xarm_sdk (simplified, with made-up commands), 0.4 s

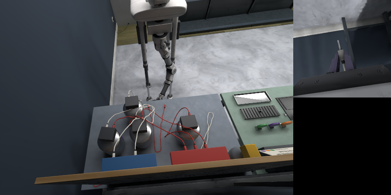R 517 -240 445, 16 -88 -44, 98 18 0, 15. Base. Camera 1307 -138 1910, -54 -3 -84, 8 99 -9
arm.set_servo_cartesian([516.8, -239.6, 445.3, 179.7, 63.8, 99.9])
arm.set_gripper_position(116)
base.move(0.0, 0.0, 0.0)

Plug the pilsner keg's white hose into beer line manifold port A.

arm.set_servo_cartesian([509.9, -228.4, 455.6, 180.4, 62.2, 98.9])
arm.set_gripper_position(3)
base.move(0.0, -0.1, 0.0)
